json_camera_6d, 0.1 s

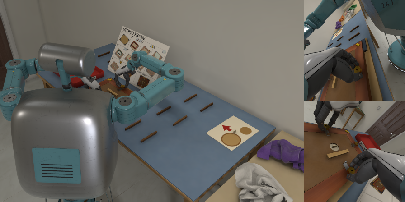R -168 -92 1708, 0 81 58, -92 -23 31, 25, tips 16 27 125, 25 66 125, 7 68 126. L -314 -12 1598, -1 81 58, -93 -23 30, 24, tips 16 -27 125, 24 -65 126, 7 -67 125. Base. Camera 973, 0 -81 -58
{"right": {"position": [-0.168, -0.092, 1.708], "rotation": [-0.387, 0.534, -0.752, -0.922, -0.226, 0.314], "gripper": 0.025, "thumb": [0.016, 0.027, 0.125], "index": [0.025, 0.066, 0.125], "middle": [0.007, 0.068, 0.126]}, "left": {"position": [-0.314, -0.012, 1.598], "rotation": [-0.376, 0.537, -0.755, -0.926, -0.229, 0.299], "gripper": 0.024, "thumb": [0.016, -0.027, 0.125], "index": [0.024, -0.065, 0.126], "middle": [0.007, -0.067, 0.125]}, "base": [0.000, 0.000, 0.000]}

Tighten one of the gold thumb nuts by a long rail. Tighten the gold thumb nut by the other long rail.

{"right": {"position": [-0.169, -0.093, 1.707], "rotation": [0.004, 0.581, -0.814, -1.000, 0.002, -0.004], "gripper": 0.025, "thumb": [0.016, 0.027, 0.125], "index": [0.025, 0.066, 0.125], "middle": [0.007, 0.067, 0.126]}, "left": {"position": [-0.314, -0.013, 1.597], "rotation": [0.016, 0.582, -0.813, -1.000, 0.006, -0.015], "gripper": 0.025, "thumb": [0.017, -0.027, 0.125], "index": [0.024, -0.067, 0.126], "middle": [0.007, -0.067, 0.125]}, "base": [0.000, 0.000, 0.000]}
